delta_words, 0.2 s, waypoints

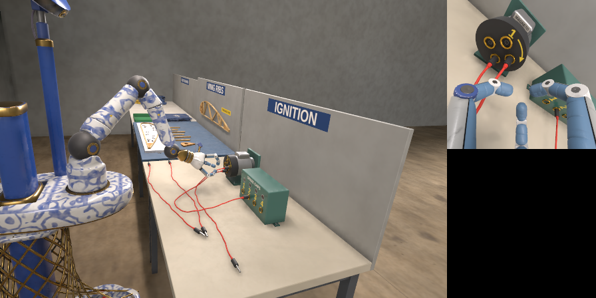R 0 504 1273, 87 39 29, 38 -20 -90, 29, tips 0 -23 133, 19 11 132, -20 12 133. Base. Camera 625, 2 30 95, 100 -7 0

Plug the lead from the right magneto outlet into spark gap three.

R right 1 near 37 tipnear 3 cw 5 tipleft 7 open 1t500500500i500500500m500500500 B500500500
